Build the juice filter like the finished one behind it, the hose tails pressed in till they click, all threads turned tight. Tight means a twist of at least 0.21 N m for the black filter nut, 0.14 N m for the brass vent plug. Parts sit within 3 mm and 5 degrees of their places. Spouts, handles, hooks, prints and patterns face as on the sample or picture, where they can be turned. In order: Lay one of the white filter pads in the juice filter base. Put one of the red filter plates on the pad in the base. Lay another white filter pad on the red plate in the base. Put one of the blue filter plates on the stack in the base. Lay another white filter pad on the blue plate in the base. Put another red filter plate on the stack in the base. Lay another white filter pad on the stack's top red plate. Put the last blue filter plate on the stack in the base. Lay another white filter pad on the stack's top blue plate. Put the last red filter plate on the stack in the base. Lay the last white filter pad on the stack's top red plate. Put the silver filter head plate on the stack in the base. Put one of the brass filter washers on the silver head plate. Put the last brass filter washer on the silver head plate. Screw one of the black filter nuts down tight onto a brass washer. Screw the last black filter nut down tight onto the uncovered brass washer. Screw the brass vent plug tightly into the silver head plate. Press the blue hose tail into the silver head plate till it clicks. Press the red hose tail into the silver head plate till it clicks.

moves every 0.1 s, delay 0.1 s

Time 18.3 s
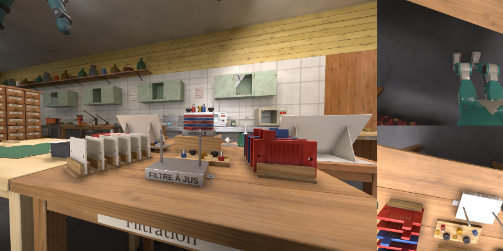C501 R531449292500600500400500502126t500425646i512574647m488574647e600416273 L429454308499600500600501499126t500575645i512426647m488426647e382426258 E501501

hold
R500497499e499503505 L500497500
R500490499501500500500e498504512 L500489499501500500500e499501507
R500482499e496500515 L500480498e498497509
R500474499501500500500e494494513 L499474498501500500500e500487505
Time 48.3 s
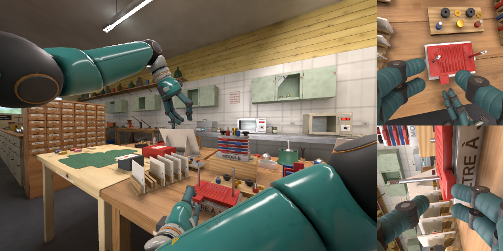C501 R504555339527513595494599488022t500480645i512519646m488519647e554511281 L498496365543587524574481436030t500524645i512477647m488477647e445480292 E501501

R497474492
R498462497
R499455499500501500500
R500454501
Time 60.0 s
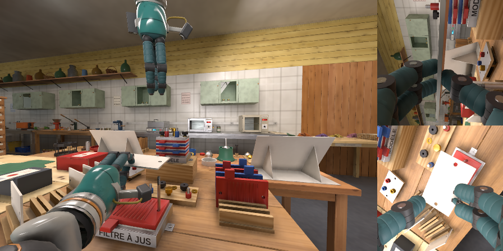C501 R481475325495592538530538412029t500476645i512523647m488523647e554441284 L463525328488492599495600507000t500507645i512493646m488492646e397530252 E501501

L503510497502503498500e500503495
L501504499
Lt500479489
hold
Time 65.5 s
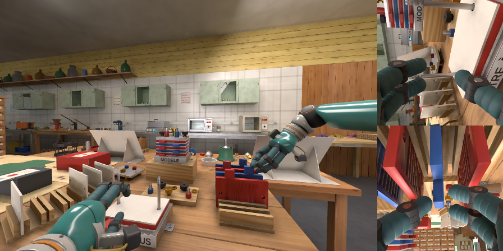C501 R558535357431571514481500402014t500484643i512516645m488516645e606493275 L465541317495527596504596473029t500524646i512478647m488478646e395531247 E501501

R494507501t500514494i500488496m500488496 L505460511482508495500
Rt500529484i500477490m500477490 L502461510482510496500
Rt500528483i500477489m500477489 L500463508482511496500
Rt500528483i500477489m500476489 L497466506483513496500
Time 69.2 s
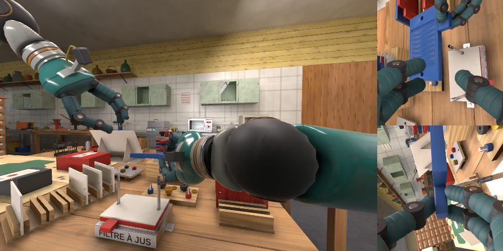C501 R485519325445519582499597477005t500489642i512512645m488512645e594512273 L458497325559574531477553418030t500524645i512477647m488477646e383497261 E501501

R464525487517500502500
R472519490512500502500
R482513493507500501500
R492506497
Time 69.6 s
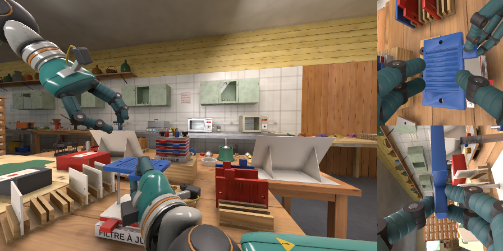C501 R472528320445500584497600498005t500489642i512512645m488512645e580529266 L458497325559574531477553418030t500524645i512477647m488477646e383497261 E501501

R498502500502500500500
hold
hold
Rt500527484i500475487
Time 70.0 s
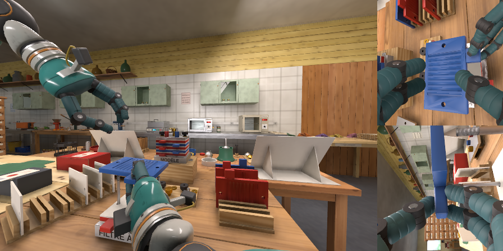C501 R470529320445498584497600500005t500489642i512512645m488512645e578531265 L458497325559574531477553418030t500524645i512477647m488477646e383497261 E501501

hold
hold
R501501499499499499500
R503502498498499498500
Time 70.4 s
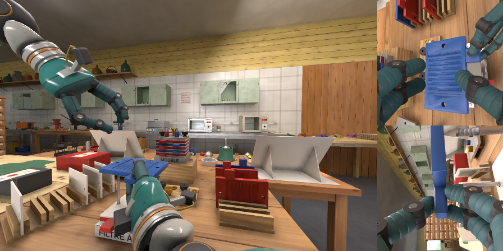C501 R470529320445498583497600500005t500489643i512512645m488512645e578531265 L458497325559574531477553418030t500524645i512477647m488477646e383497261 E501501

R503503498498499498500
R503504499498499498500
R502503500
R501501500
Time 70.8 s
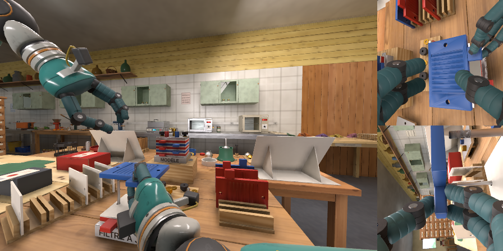C501 R471530319444502583500600497005t500489643i512512645m488512645e580530266 L458497325560574531477553418030t500524645i512477647m488477646e383497261 E501501

R500500500500500500500
R500500500
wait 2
R500502499501500500500
R500504499502500501500
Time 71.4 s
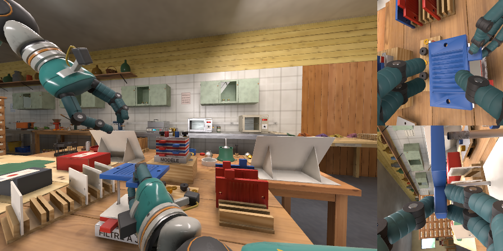C501 R472531319443503582500600496005t500489643i512512645m488512645e580530266 L458497325559574531477553418030t500524645i512477647m488477646e383497261 E501501

R500505499
R500505500
R500504500499500500500
R500504500
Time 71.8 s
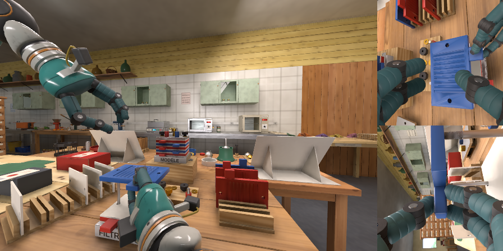C501 R472532319444501583499600498005t500489643i512512645m488511645e580531265 L458497325559574531477553418030t500524645i512477647m488477646e383497261 E501501

R500502500
R500502500
hold
hold
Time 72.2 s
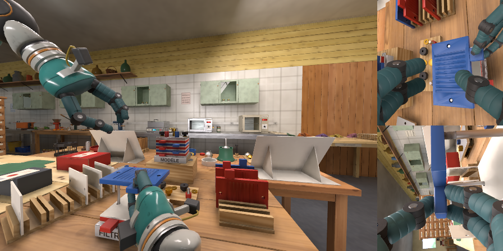C501 R472534319444503583499600497005t500489643i512512645m488511645e580531264 L458497325559574531477553418030t500524645i512477647m488477646e383497261 E501501

hold
R500506500 L493503501499500502500t500497499i500502499m500502499
R500513500499500501500 L485507503498501505500t500489497i500509498m500508498
R500522500497500501500 L474513506497501508500t500496499i500503499m500502500
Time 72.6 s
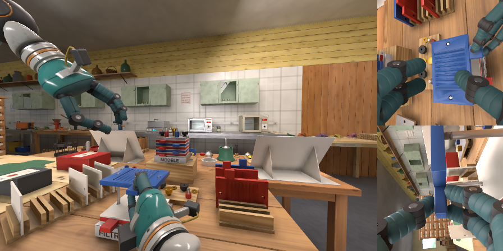C501 R472536319444503583499600496005t500489643i512512645m488511645e580532264 L456498325558576530476551418027t500523645i512478646m488478646e383496261 E501501

R500525500497499501500 L466517508496501511500t500488496i500510497m500509498
R501525500497499501500 L458520509494501513500t500504502i500498501m500498501
R501520500497500501500 L455521509494501513500
R500515500 L454522508494501512500
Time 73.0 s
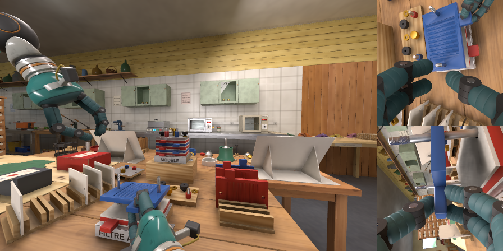C501 R472546319443506582498600491005t500489643i512512645m488511645e580535261 L440506328545586523467541415016t500516644i512484645m488483645e380493260 E501501

R499512500499500500500t500521489i500481491m500481491 L454522508495502512500m500498501
Rt500507497i500493498m500493498 L453521508495502512500
R500500500t500499500i500501500m500501500 L453522508494502512500
R501497500500500501500t500498500i500502500m500502500 L453522507494502511500
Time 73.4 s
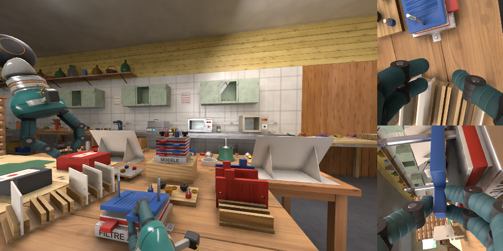C501 R471550319443507582498599490006t500488643i512512645m488512645e579537259 L422515331533593516459529413023t500521646i512481646m488480647e378490258 E501501

Ri500502500m500503500 L453522507495501511500
R502501498500500500500 L452521506496501512500
R503505495 L453521506495502512500
R504508493 L456520506495502512500
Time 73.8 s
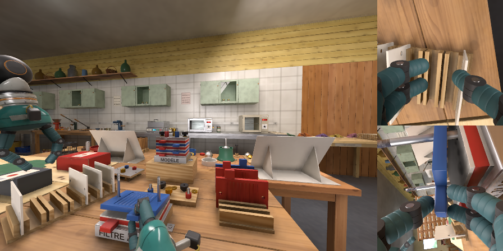C501 R472550319443507582497599489012t500486643i512515645m488515645e580537259 L399526333515599506452513413024t500521646i512481646m488480647e378488259 E501501

R505508492 L460518506496501511500
R506505490 L470512504498501509500
R507502488m500499500 L480508503499500506500
R507499485 L490504502500500503500
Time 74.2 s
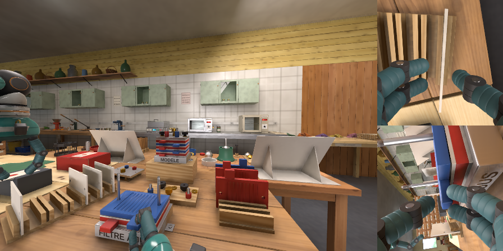C501 R474552315443507582497599489012t500486643i512515645m488515645e582539256 L384532335502600500449501414024t500521646i512481646m488480647e380487261 E501501

R507498482t500498500i500501500m500501500
R506498483t500496501i500503501m500503501
R505499486t500495502
R502499492i500503501m500503501
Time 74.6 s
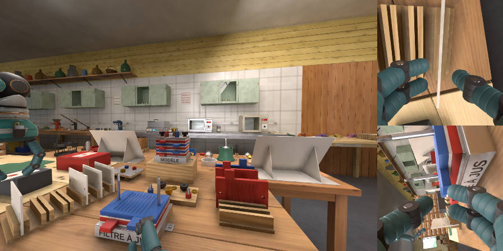C501 R477552309443507582497599489014t500484643i512516645m488516645e585540253 L382533335500600500449500414024t500521646i512481646m488480647e380487262 E501501

hold
Rt500498500
Rt500499500
R501499501t500495500i500505500m500505500 L500501500t500495500i500504500m500504500
R502495502501497501500 L500506500t500496499i500502499m500503499
R503490503502492501500 L500512500t500489496i500508497m500508497
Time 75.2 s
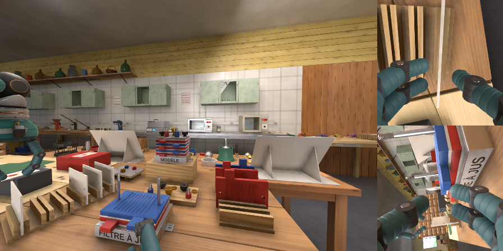C501 R478551307443507582497599489022t500479645i512519646m488519646e586540252 L382533335500600500450500414022t500520646i512481646m488480647e380487262 E501501

R506483505502486501500 L499518500499500500500t500498500i500501500m500502500
R508476509503481501500 L499520500t500491497i500506498m500507498
R510470511503478500500e534457523 L500519500t500503502i500499502m500500502
R511466512502476497500e533449524 L500516500t500497499i500502500m500502500
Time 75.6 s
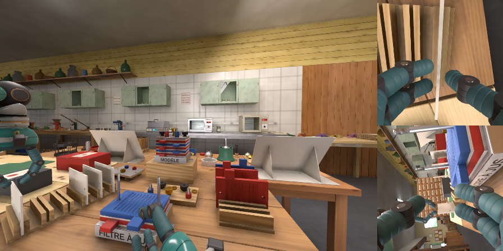C501 R479546308432504573497600492030t500476645i512523646m488523646e595532256 L382539335500600500450500414011t500514644i512485645m488485645e381490261 E501501

R511463513501475493500 L500509500t500501502i500499502m500500501
R511462514501477489500 Lt500498502i500503501m500504501
R510465513500481487500 Li500503501
R509469512500484486500 Lt500496500i500505500m500504500
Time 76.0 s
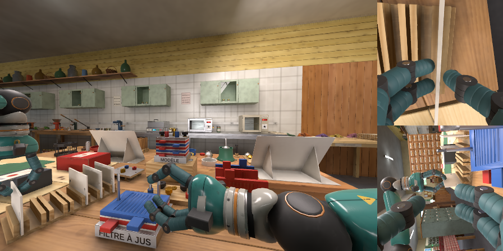C501 R484530313410510542509600496030t500476645i512523646m488523646e607508267 L382545335500600500450500414007t500512645i512487647m488488646e381492261 E501501

R508471511500487486500 Lt500494500i500505500m500506500
R507473511500490485500 L499499500i500505500m500506500
R507474510500493484500 L499493499t500497499i500502499m500503499
R507475510501495484500 L500487499t500489494i500509496m500509495
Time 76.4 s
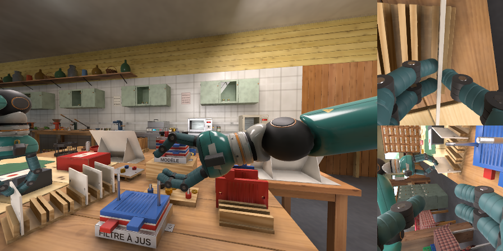C501 R487518317407529523530595500030t500476645i512523646m488523646e608480275 L382544335500600500449500414001t500509647i512491647m488491648e381492261 E501501

R506475509501495484500 L500479500t500480488i500515492m500515491
R506475510501497483500 L500475500t500477486i500517491m500518490
R506474510502498482500 L500477500
R507473510502500481500 L500483499i500518491m500518491
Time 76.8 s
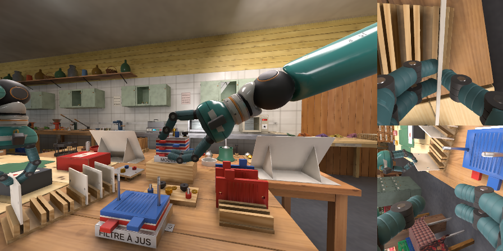C501 R491509321416551518552585504030t500476645i512523646m488523646e602453276 L382536335500600500450500414000t500507645i512492646m488492646e380488261 E501501

R507472511502502479500 L500491500
R508470512503503477500 L500497500
R509469512503505478500
R509471511503506480500
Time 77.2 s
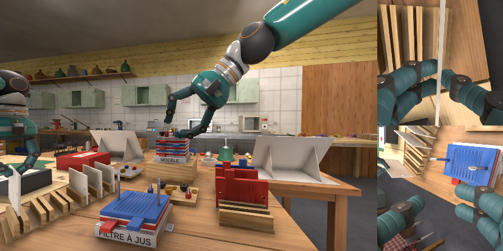C501 R495498326435573522576565505030t500476645i512523646m488523646e590429271 L382532335500600500449500414000t500507645i512492646m488492646e381486262 E501501

R507478509502506485500
R505486506501504490500
R503493504501502495500
hold
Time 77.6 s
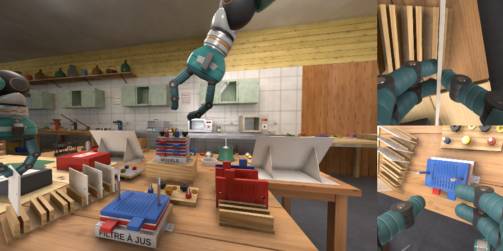C501 R499488331456585528589546500030t500476645i512523646m488523646e579416266 L382532335500600500450500414000t500507645i512492646m488492646e381486262 E501501

hold
hold
hold
L505496498503499499500
L511491496507498498500
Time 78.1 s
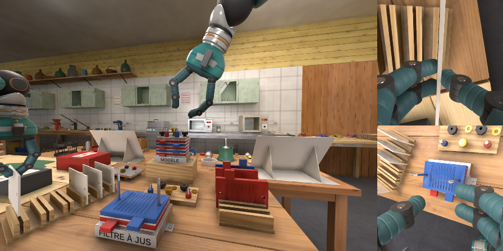C501 R499488331457585529589545500030t500476645i512523646m488523646e578416265 L382532335500600500450500414000t500507645i512492646m488492646e381486262 E501501

R500500499 L517485493513496496500e481498474
L523481491517495494500e477497466
L529478491519493492500
L533479492521492490500
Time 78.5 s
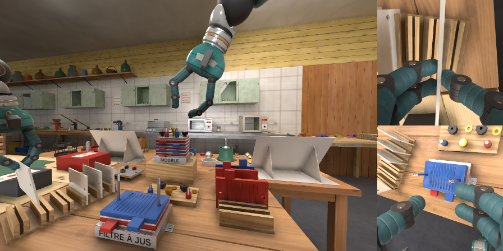C501 R499488331457585529589545500030t500476645i512523646m488523646e578416265 L390525333505598521456521413000t500507645i512492646m488492646e373486252 E501501

L535479495522491489500
L535482497521491488500
L535486499521492487500
L535489499521492486500
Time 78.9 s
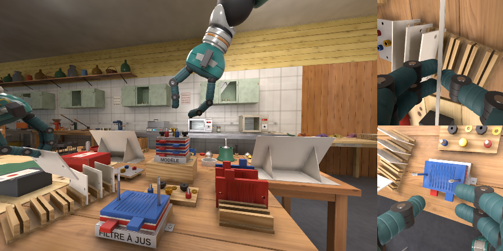C501 R499488331457585529589545500030t500476645i512523646m488523646e578416265 L403517332514587548471550418000t500507645i512492646m488492646e367486238 E501501

L536492500520493486500
L537495501521494486500
L538499501522495486500
L539502500522496487500e518559491
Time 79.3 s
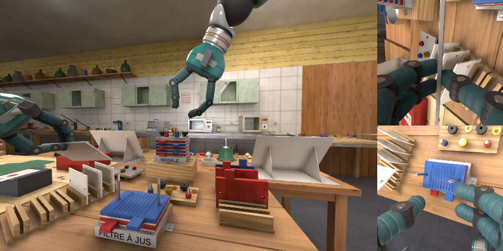C501 R499488331457585529589545500030t500476645i512523646m488523646e578416265 L420512333522560577495579439000t500507645i512492646m488492646e366496230 E501501

L540506499522497489500
L540510499522498491500
L539515497522498494500
L537517495521498497500
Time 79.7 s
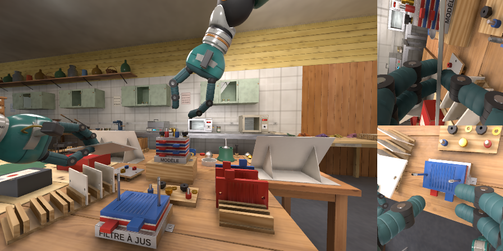C501 R499488331457585529589545500030t500476645i512523646m488523646e578416265 L437515332526529592510594468000t500507645i512492646m488492646e377523226 E501501

L537520493520498500500
L535522492520497502500
L534524490518496504500
L531524489515496506500
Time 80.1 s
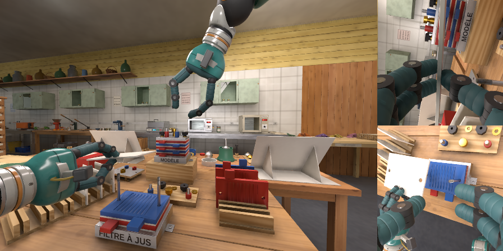C501 R499488331457585529589545500030t500476645i512523646m488523646e578416265 L453523329522501597510599496000t500507645i512492646m488492646e401548215 E501501

L523519491511497506500
L515514494508498504500
L507507497504499502500
hold
